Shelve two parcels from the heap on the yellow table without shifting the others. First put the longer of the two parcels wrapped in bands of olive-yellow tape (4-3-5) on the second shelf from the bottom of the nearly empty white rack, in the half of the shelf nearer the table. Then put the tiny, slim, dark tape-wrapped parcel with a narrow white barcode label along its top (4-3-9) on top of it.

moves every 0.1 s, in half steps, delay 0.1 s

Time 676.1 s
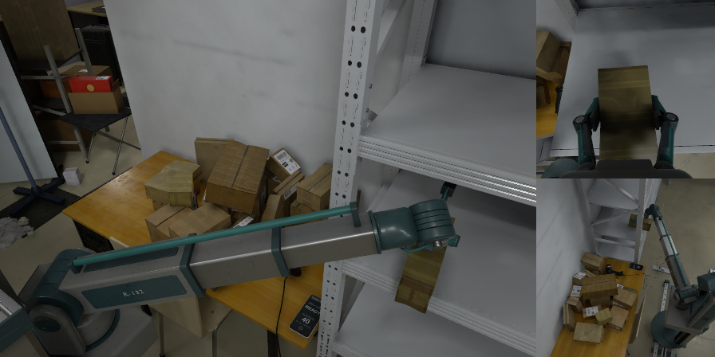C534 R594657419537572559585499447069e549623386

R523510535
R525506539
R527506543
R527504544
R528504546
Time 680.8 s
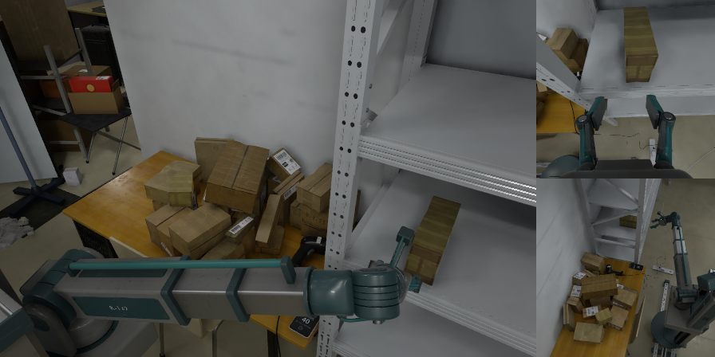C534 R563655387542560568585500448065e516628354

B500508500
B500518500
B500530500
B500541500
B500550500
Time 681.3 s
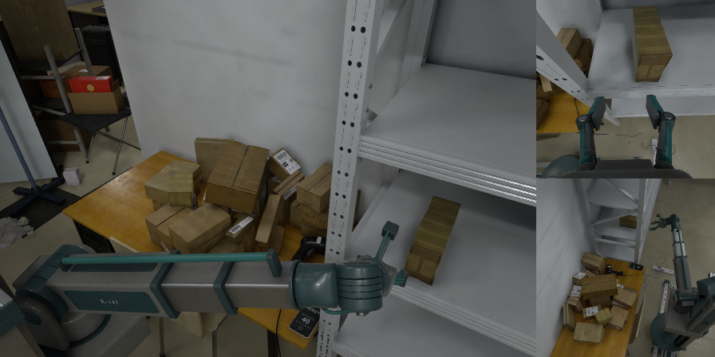C534 R556655392542560568585500448065e510628358

B500556500
B500561500
B500564501
B500565501
B500564500
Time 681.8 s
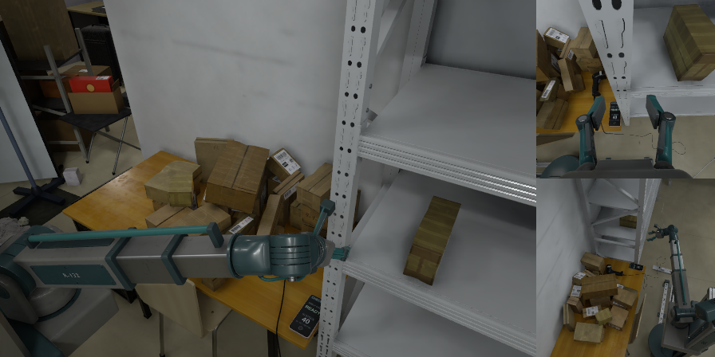C534 R528655410542560568585500448065e484628375

B500561500
B500555500
B499548500
B499539500
B501529500
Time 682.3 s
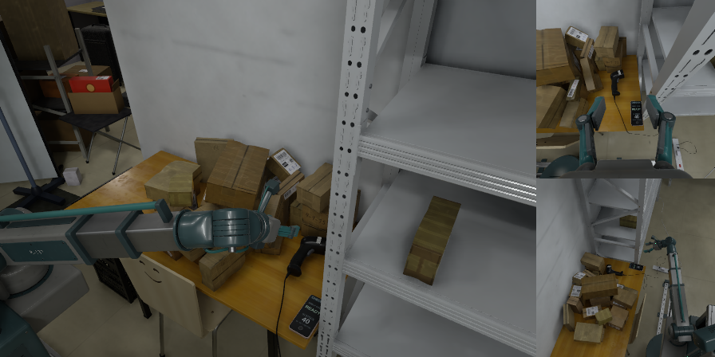C534 R501655426542560568585500448065e456628391

B501518500
B499507500
hold
hold
hold
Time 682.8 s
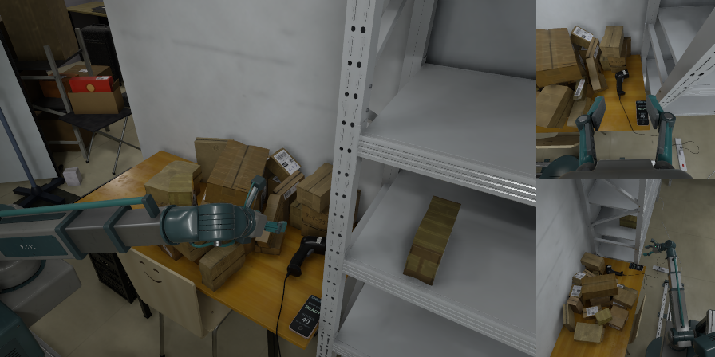C534 R496655429542560568585500448065e449628396

hold
hold
hold
hold
hold
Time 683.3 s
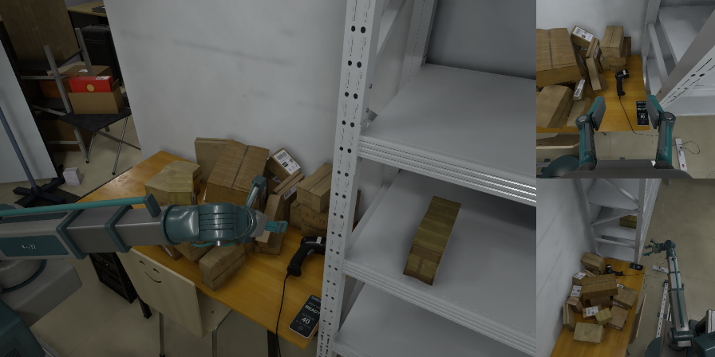C534 R496655429542560568585500448065e449628396

hold
hold
R489512514
R478526532502498499500
R465544554504496498500
R454558569504496498500
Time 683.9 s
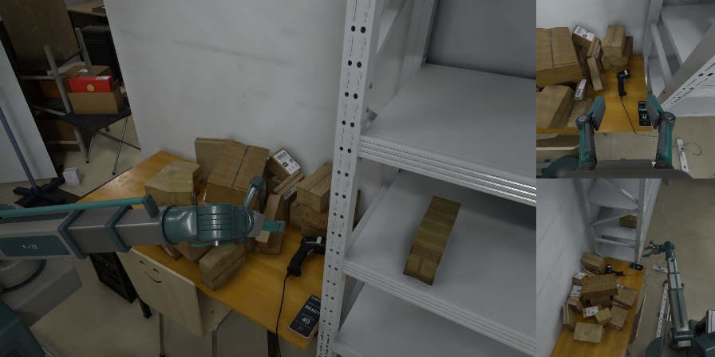C534 R494658432541560569586500448065e448629398

R447568577505496497500
R441576582505496497500
R440580580
R442584580504496498500
R443586577
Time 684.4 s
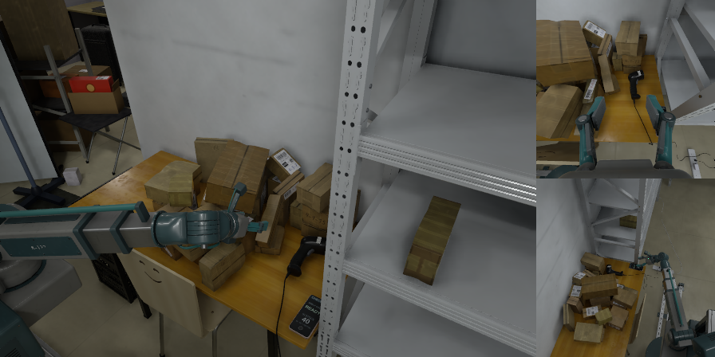C534 R482673449541556572587500451065e436643410

R443588577504498498500
R441588573504498498500
R442590571
R445590564
R450588560502500499500
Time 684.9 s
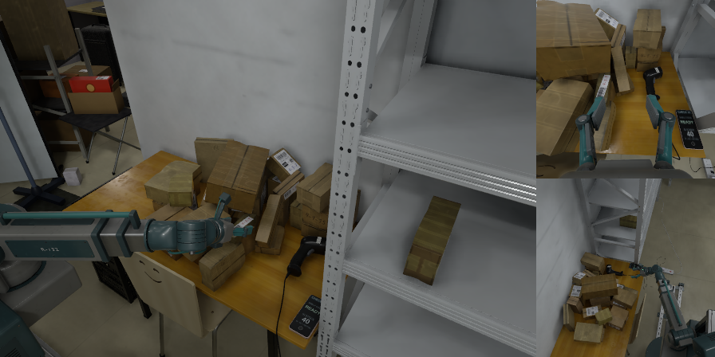C534 R469694466540554574588500452065e421664425

R453582553
R457576547502500499500
R466566538
R473552530
R484532517
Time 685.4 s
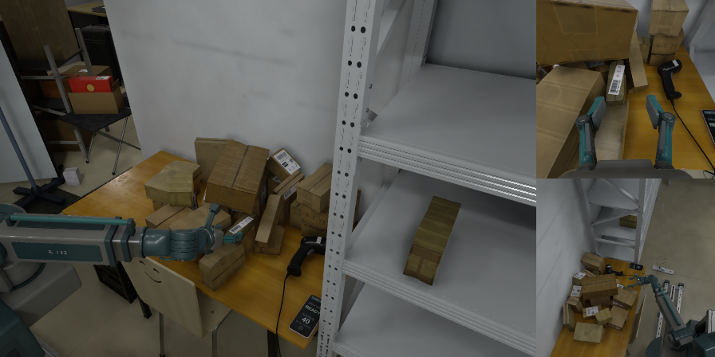C534 R461709475541553575588500452065e414675431

hold
hold
hold
hold
R500508509
R499516516
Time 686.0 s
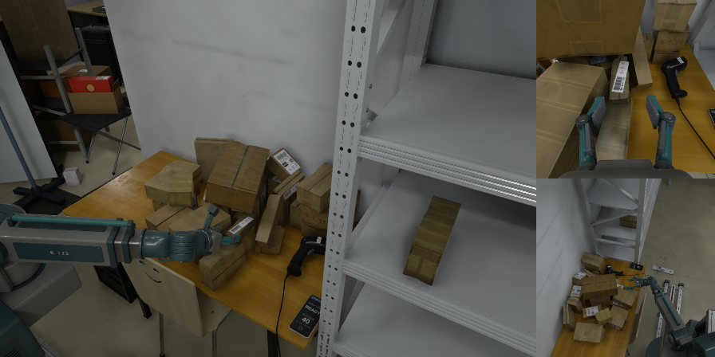C534 R460711477541553575588500452065e412678433

R502522521
R504524521
R506526520
R507526519
R508526516
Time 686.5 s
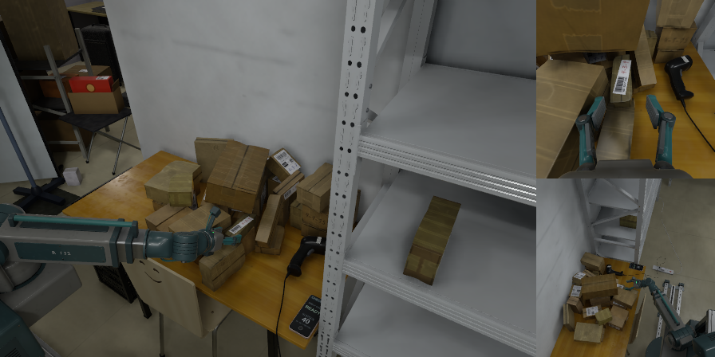C534 R460717481541553575588500452065e413683437

R509522513
R508520512
R507520510
R507520510500498500500
R510520511
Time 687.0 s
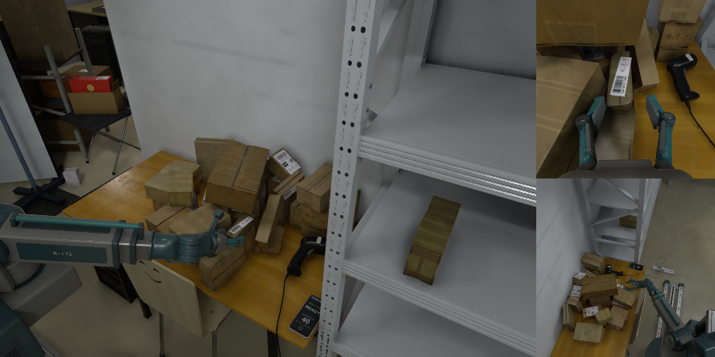C534 R462721484541553575588500452065e414686439

R511518512500496500500
R512518514500494500496
R513514516500492500500
R514510518500488500494
R514506518500488500500
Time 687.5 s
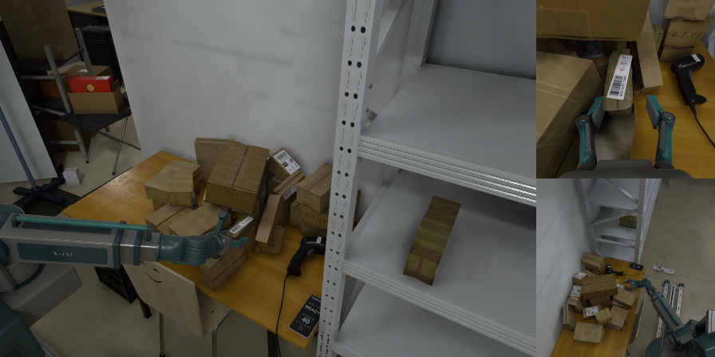C534 R464725487537553576590500456062e418689440

R515504515500488500500
R510502511
hold
hold
R500500500500500500460
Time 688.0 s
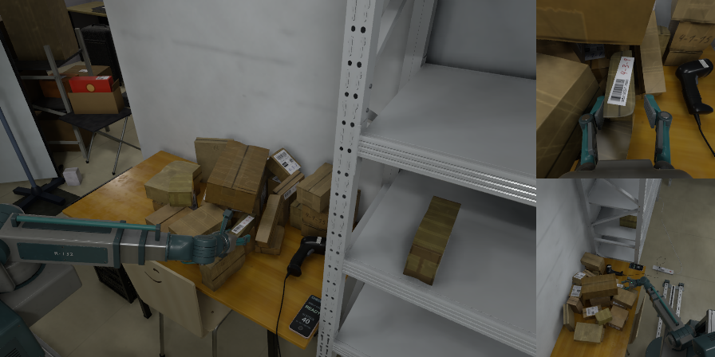C534 R466725489532553578592500462059e424690442

R500500500500500500460
R500500500500500500460
hold
R500500500500500500460
R500500500500500500460
R500500500500500500490
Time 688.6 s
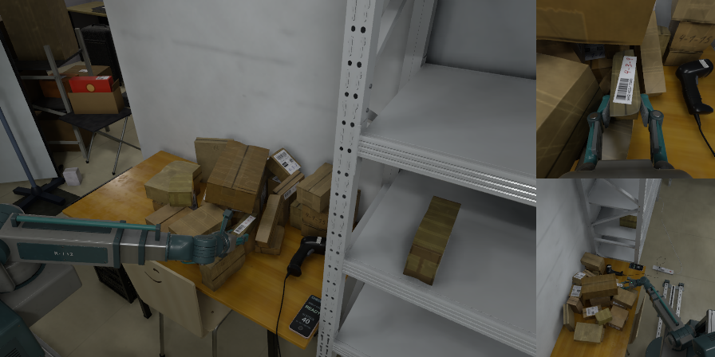C534 R466725489532553578592500462042e424690442

R500500500500500500490
R500500500500500500490
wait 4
R496490493
R493480481
R485476467
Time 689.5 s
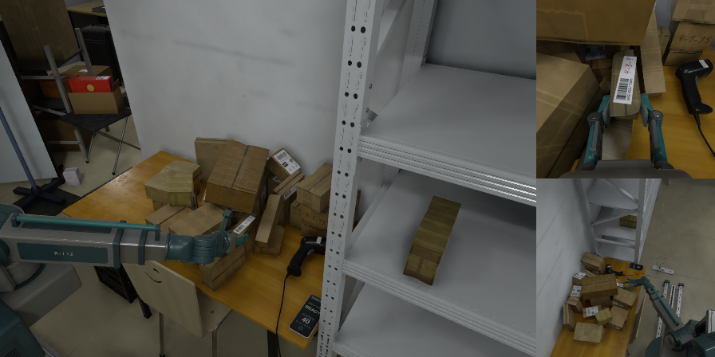C534 R466725489532553578592500462042e424690441

R482480456
R478482444
R475482434
R477474424
R480462418
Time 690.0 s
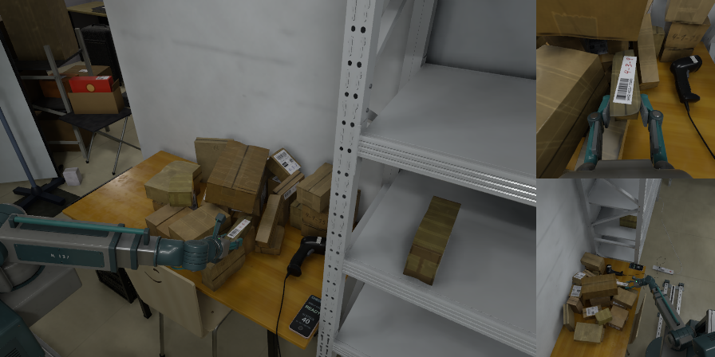C534 R462720477533553578592500462042e419686433

R490446415
R501432414
R515422416
R528414418
R538410422
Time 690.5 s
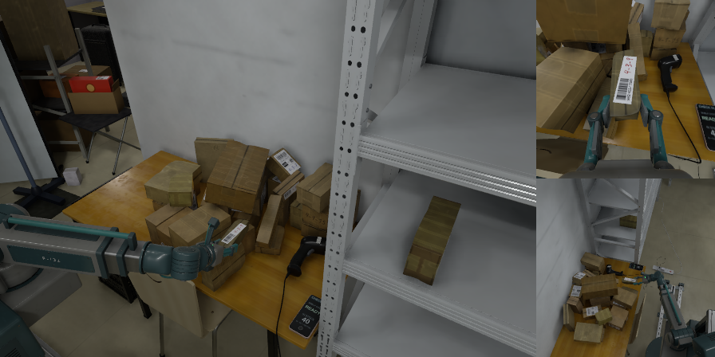C534 R462707459532553578592500462042e418676419

R544410423
R546412420
R545414414
R545416409
R543418405502502499500
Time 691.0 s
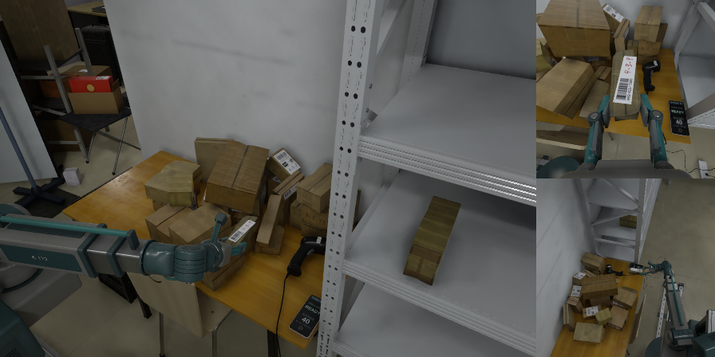C534 R471688442532553578592500462042e427661405

R543420404502504499500
R543422401502506499500
R546424402502506499500
R551428402502506499500
R559432404502506499500
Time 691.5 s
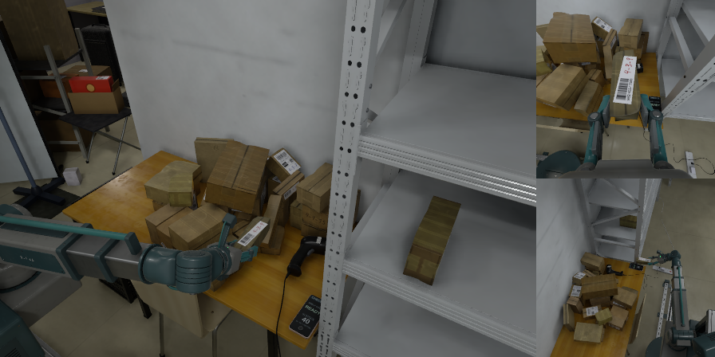C534 R482670419535552578591500458042e438644383

R568434409502506499500
R579440414502506499500
R588444418502506499500
R595448422502506499500
R600452423502508499500
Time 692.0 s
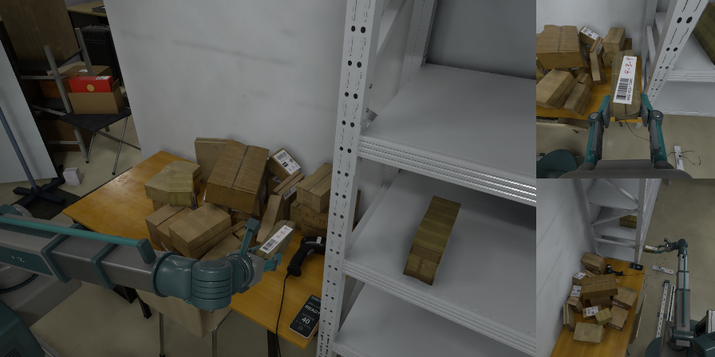C534 R497658402538551577589500455042e450635370

R603460424
R605464428501506497500
R608470431499506498500
R611474436499506498500
R613478444500506500500
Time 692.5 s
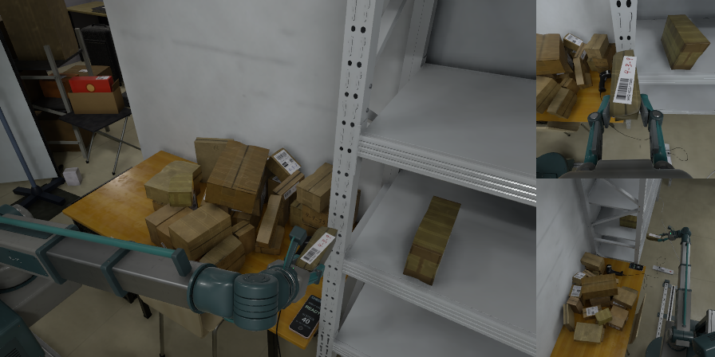C534 R519650387542551575587500451042e471627355

R616482454
R613486466500504500500
R609490475500504500500
R591494484
R571496488
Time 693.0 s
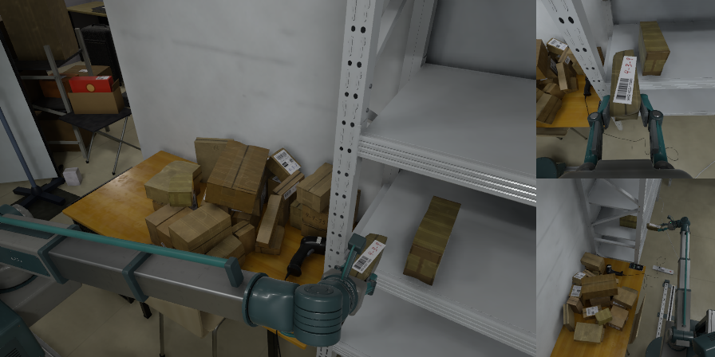C534 R543646378544551574586500449042e494623347

R542498494
hold
hold
R500500500502502499500
hold
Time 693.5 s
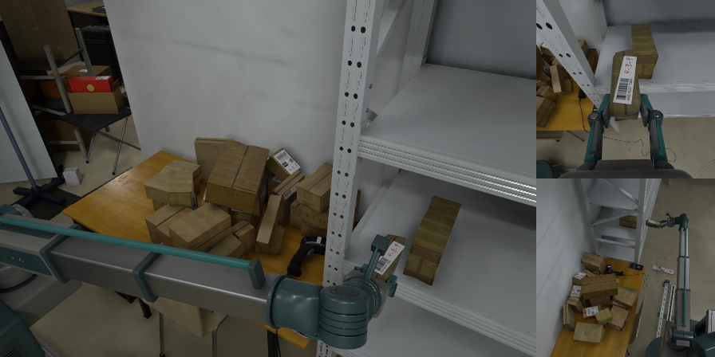C534 R550646377545551574586500448042e503622345

hold
hold
R522496502
R545494504
R573494510497502499500
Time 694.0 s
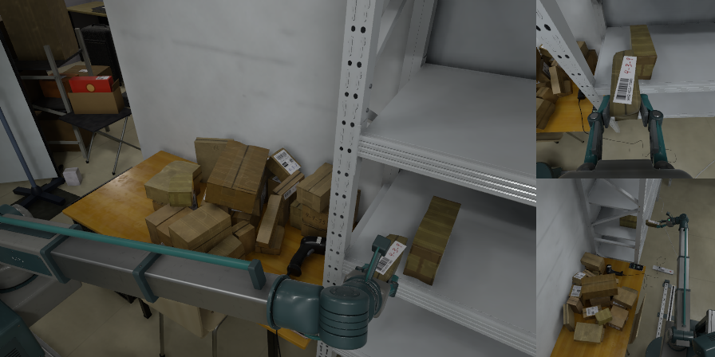C534 R552646377545550574585500448042e503623345

R587494516
R593494531
R589494546500502500500
R578496563
R566498576
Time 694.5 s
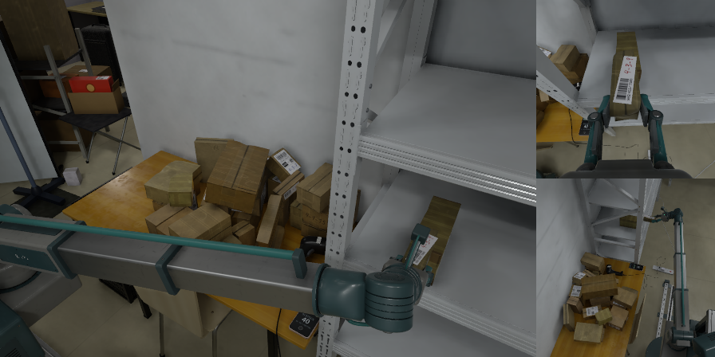C534 R570645383546551573585500447042e519621350

R556500582
R551502582
R549502578
R547504577
R543504570
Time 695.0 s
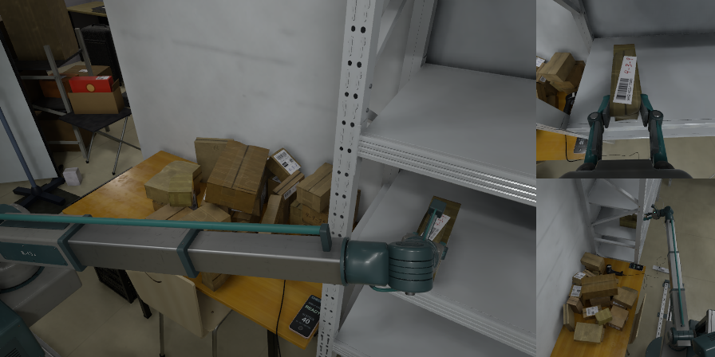C534 R582645401546551573585500447042e531621365

R538506561
R532508549
R524512537
R516516528
R511518517
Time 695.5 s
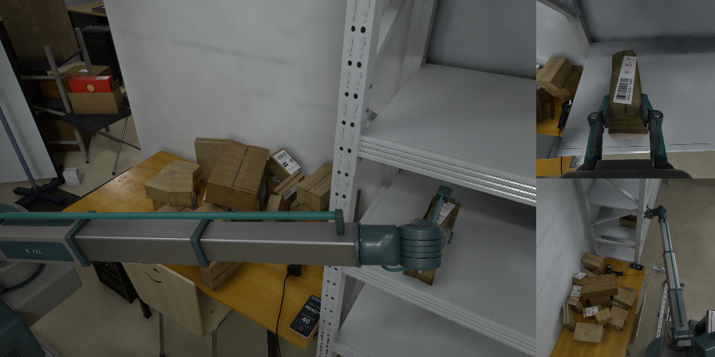C534 R589647412546551573585500447042e538622376

hold
R502506504
hold
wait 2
R500500500500500500528
hold
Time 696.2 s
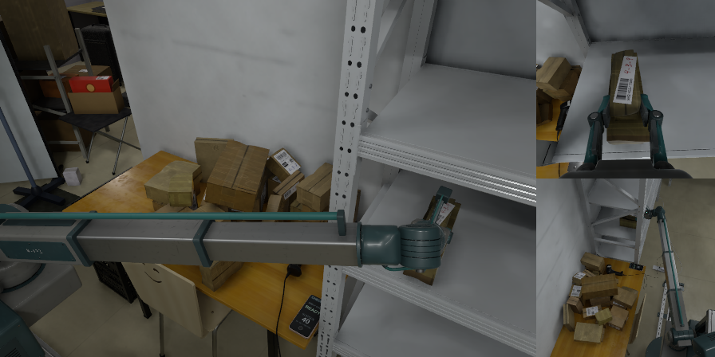C534 R590649414546551573584500446042e540624378

hold
hold
hold
hold
R498500496
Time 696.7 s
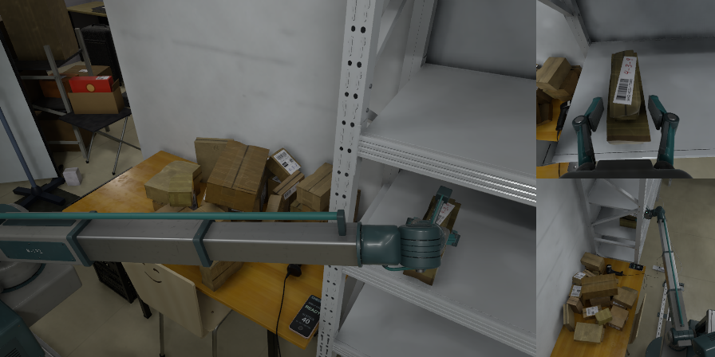C534 R590649414546551573584500446070e540624378

R488496481
R475492461
R460488440
R450488425
R446490418
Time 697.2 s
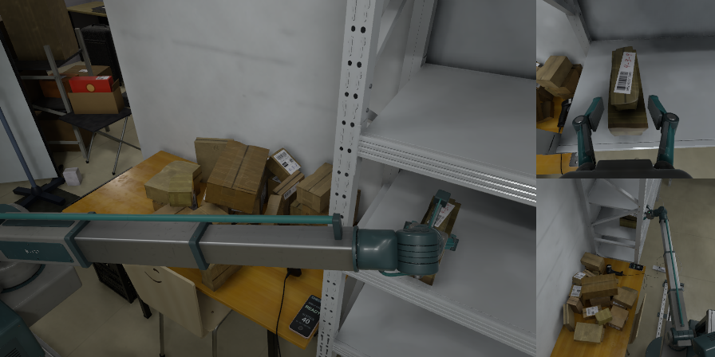C534 R587648408546551573584500446070e536623373

R443492412
R442492410
R439494408
R440494410
R441496411
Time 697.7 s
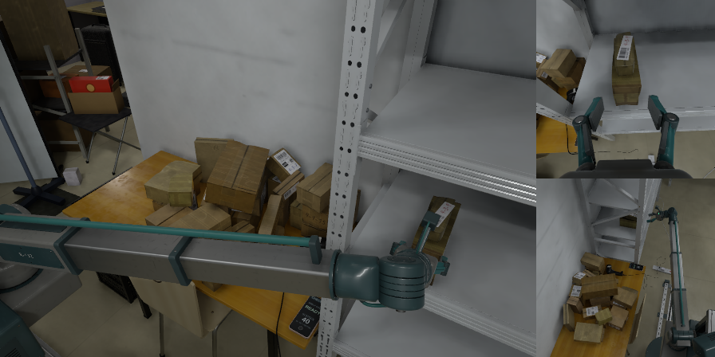C534 R575646390546551573584500446070e525622357

R449496423
R462498439
R476500463
R489500483500500500500
hold
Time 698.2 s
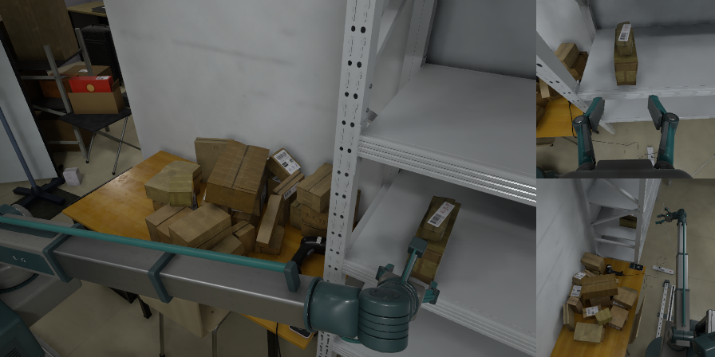C534 R565645374546551573584500446070e516621343

hold
hold
hold
hold
hold
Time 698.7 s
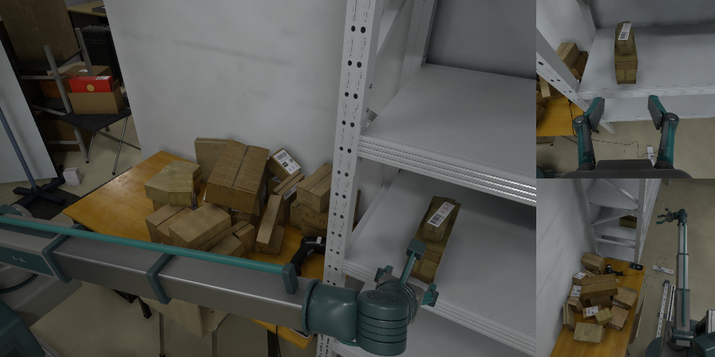C534 R564645374546551573584500446070e515621342

hold
hold
hold
hold
hold
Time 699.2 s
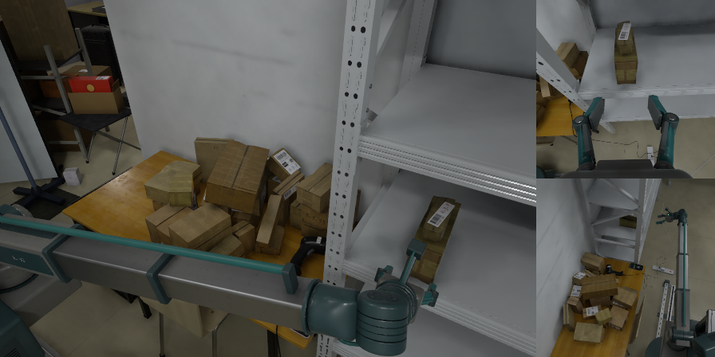C534 R564645374546551573584500446070e515621342

done
